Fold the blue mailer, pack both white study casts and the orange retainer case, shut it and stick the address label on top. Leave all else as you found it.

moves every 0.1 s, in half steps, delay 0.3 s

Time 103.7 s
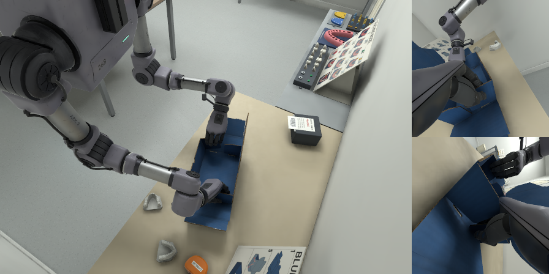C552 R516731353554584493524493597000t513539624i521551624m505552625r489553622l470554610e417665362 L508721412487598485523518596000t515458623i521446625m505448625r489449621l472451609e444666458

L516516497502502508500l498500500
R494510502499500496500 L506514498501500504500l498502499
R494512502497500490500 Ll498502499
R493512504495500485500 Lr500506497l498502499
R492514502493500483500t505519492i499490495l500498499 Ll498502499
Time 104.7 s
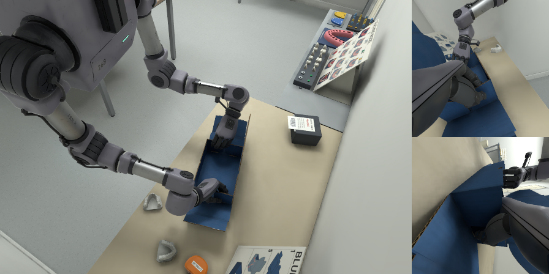C552 R516731353565575488524495597000t513539624i521552624m505552625r489552622l471552609e413665363 L513723411470595490524518596000t515458623i521446625m505447625r489448622l471449609e460666453

Ll498502499
Ll498502499
Ll498502499
Lt505465481i498522489m500510495l498501500
Lt502483493i499510496m500505498r500503499l499501500
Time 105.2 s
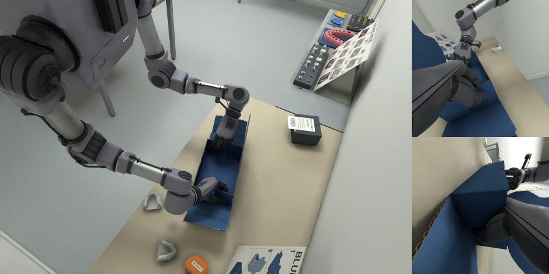C552 R517731354568572488525493597000t513540623i521554625m505552626r489551622l471553609e412665364 L513723411470595490524518596000t515458623i521447625m505447625r489448622l471449609e460666453

Lt500501500i500501500m500500499r500499500
L496508501i500499500m500499500l500500499
hold
Lt500500499i500499500m500499500r500499500l500499500
hold
L497482503493496492500t500503500i500497500m500496500r500496500l499496501
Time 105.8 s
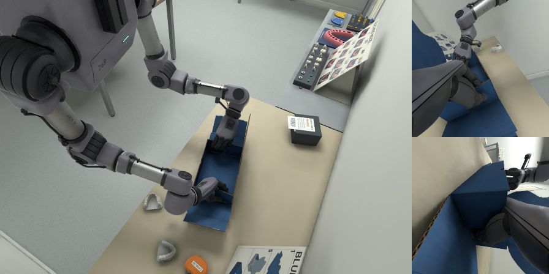C552 R517731354568572488524493597000t513540623i521554625m505552626r489551622l471553609e412665364 L513723411471595490523518596000t515461624i521445626m505446625r489447622l471447608e460666453

L496454506485492480500i500497499m500498500l499496500
L494434508480488471500t500505501i500496500m500496500r499494500l499494500
L494430508478488469500t500502501i500499500m500499500r500497500l499497500
L506442525478492478500t500505500i500497500m500496500r500495500l499495500
L525460551480498492500t500501500i500499500m500499500r500499500l500498500
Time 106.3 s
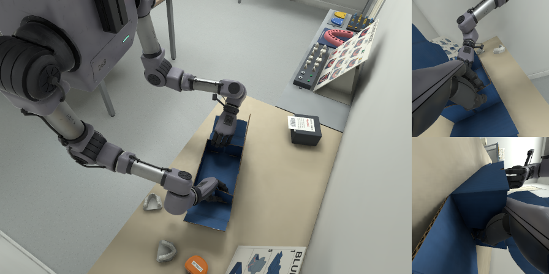C552 R517731354568572488524493597000t513540623i521554625m505552626r489551622l471553609e411665364 L513719411477596484522521595005t515463624i521442625m505443625r488444622l470444609e455666456

L542474571484500501500t500504500i500496500m500496500r500496500l499496500
L547478573485502505500t500501500i500499500m500499500r500499500l500499500
L546480578485502505500t500505500i500496500m500495500r500496500l499496500
L546482584484502503500t500501500i500499500m500499500r500499500l500499500
L541494594484502503500t500504500i500496500m500496500r500496500l499496500
